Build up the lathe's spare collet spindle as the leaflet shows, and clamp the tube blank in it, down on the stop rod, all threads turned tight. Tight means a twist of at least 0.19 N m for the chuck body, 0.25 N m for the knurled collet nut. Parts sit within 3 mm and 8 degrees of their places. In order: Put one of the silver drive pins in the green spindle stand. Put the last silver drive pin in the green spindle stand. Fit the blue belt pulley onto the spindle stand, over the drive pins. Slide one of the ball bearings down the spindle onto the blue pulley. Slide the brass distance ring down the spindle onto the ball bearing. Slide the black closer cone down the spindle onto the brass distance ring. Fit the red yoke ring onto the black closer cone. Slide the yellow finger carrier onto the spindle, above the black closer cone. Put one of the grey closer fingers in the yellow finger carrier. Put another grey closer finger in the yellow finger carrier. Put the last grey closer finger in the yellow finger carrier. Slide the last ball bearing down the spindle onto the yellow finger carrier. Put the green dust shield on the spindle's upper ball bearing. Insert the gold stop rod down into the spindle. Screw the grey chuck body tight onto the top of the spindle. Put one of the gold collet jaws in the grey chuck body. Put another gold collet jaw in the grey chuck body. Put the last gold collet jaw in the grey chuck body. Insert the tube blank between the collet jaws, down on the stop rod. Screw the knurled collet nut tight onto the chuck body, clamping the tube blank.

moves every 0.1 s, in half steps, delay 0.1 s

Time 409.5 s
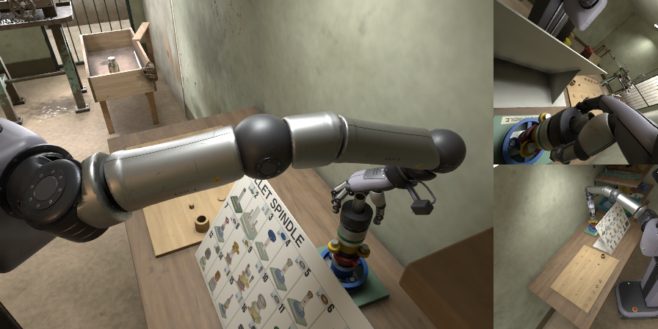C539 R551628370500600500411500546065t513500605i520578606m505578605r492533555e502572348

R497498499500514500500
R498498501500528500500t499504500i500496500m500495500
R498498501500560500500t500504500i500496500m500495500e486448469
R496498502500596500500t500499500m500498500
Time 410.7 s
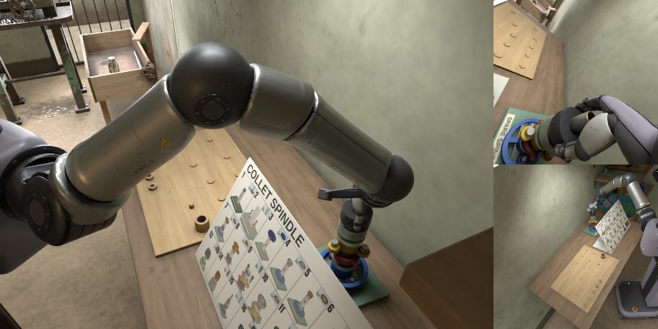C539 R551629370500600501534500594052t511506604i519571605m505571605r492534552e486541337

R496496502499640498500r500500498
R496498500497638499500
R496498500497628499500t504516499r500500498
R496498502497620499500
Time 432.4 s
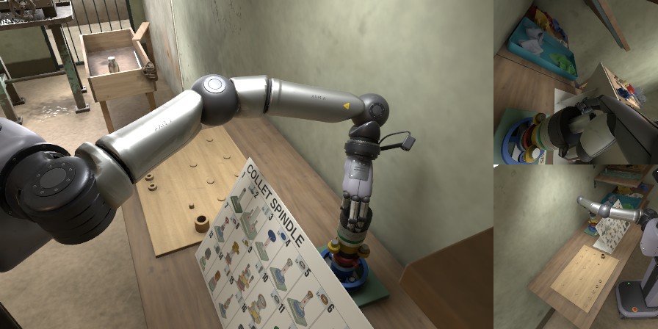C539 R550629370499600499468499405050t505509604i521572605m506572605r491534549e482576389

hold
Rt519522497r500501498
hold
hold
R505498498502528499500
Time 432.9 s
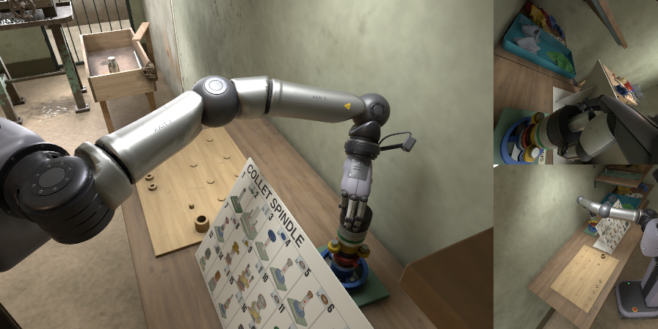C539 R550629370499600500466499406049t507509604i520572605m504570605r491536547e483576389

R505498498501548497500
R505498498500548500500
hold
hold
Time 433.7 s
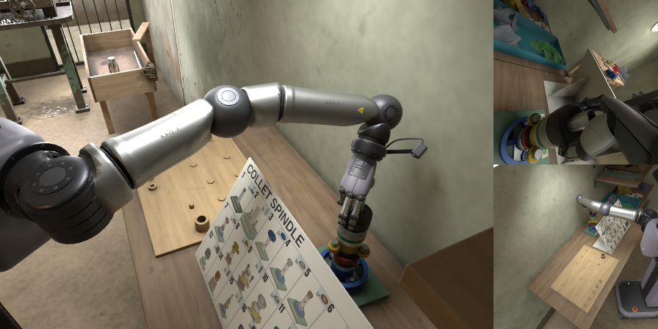C539 R550629371499600500446499416048t506510604i520572605m503569605r491536547e489578383

hold
Rt510511500i498493500m500496500
R506496495t500499500i500499500m500500501
R506494495t500498500i500502500m500501500
R505492496t501497500i500503500m500502500
R501486497t501497500i500504500m500503499
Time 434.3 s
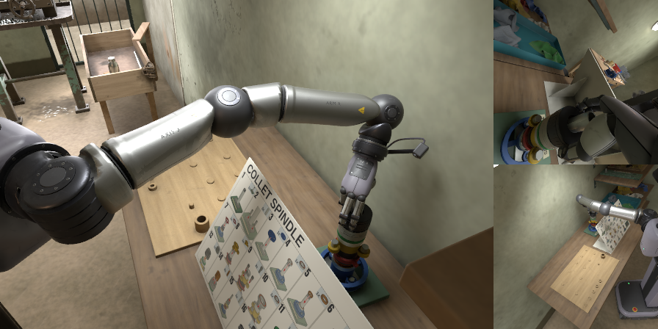C539 R550629370499600500445499416053t505507604i520574605m503571606r491536547e489578383

R497478499t503492500i500507500m501506499r500499502
R496460500t505493500i500503500m502507499r500499504
R496444500t505496500m502504500r500499504e500484496
R496428500t504499500r500499505
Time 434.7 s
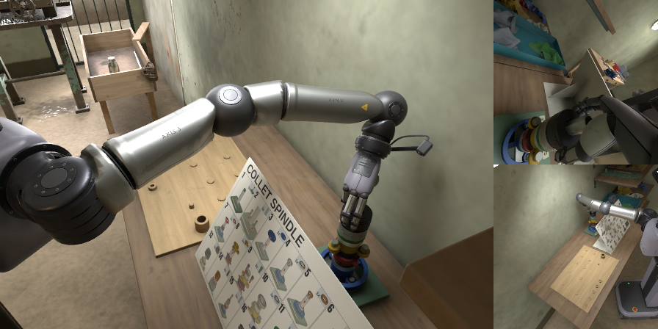C539 R551626370500600500445500417065t508501604i520580605m503577605r491535548e489577382

R497420499t503501500i500499500r500499505
R497420499m501499500
R497428499
R496446500r500500501
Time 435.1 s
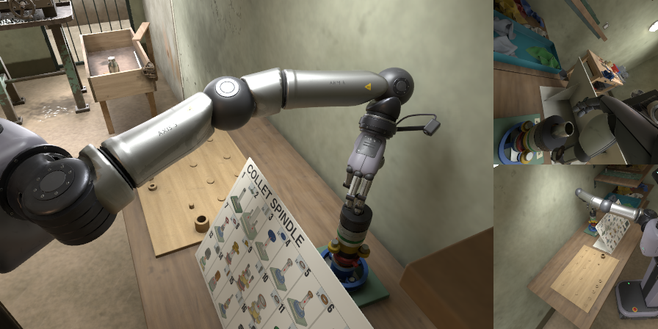C539 R551615370500600500445500417065t512501604i520578605m505579605r491534554e489572381

R496462500
R497478499
hold
hold
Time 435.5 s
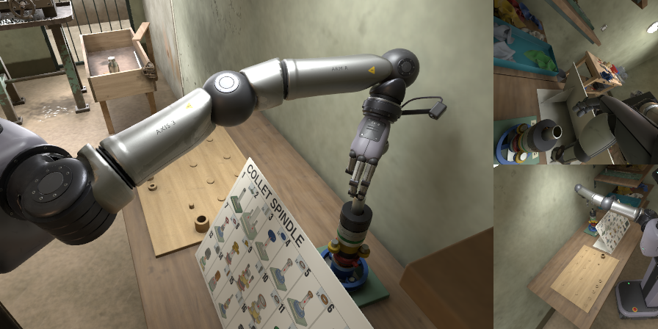C539 R551607370500600500445500417065t512501604i520578605m505578605r491534555e489570379

hold
hold
R493486499500496500500
R488474497500492500500
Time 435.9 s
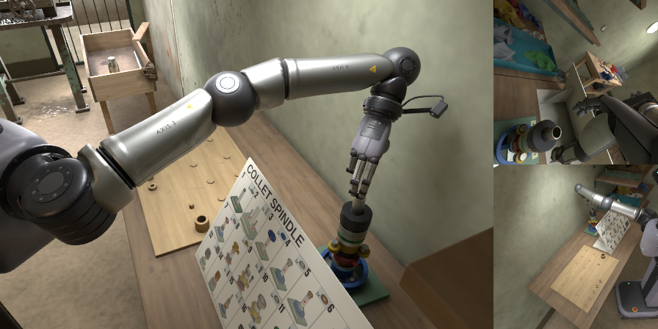C539 R551607370500600500445500417065t512501604i520578605m505578605r491534555e489570378

R474456492500484500500
R460442485500478500500
R443430480500474500500
R431428472499472498500
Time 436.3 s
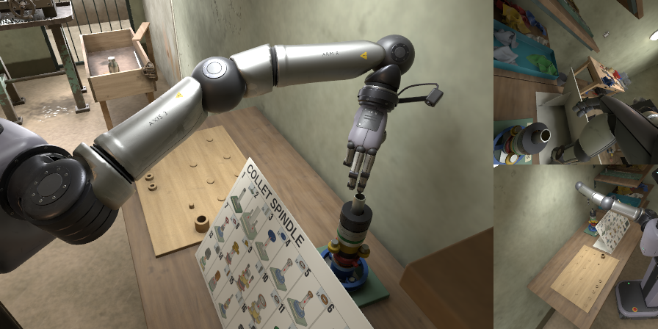C539 R547600369499600500453500412065t512501604i520578605m505578605r491534555e485565382

R428444471500472500500
R432466471500476500500
R452484480498484501500
R473494488
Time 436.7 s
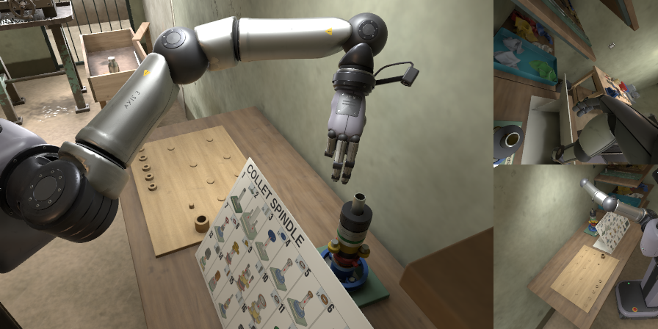C539 R537592364500600501466501406065t512501604i520578605m505578605r491534555e470556390

hold
hold
hold
hold
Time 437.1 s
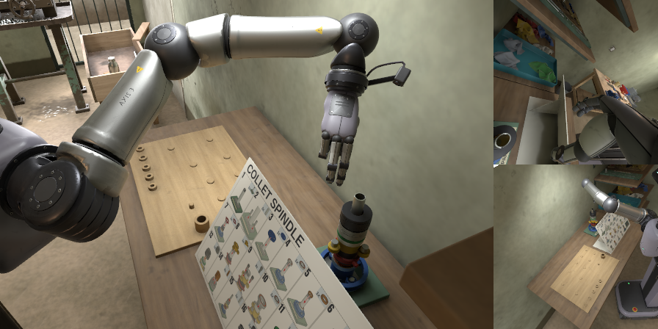C539 R535592363499600500468500405065t512501604i520578605m505578605r491534555e466555392

hold
hold
hold
hold
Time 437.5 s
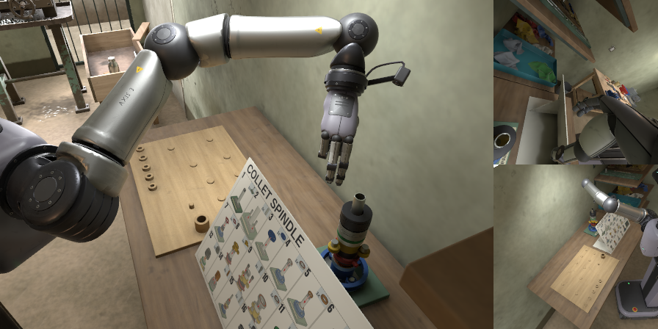C539 R535592363499600500468500405065t512501604i520578605m505578605r491534555e466555392

hold
hold
hold
hold
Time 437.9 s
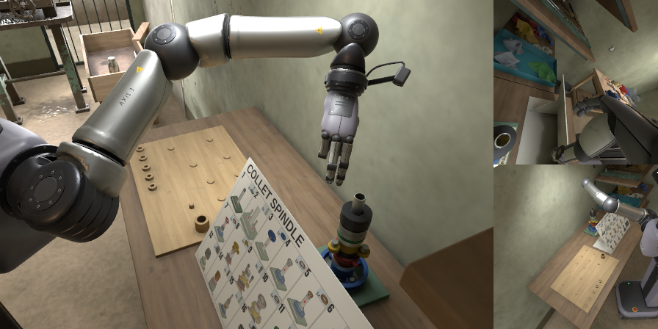C539 R535592363499600500468500405065t512501604i520578605m505578605r491534555e466555392

done
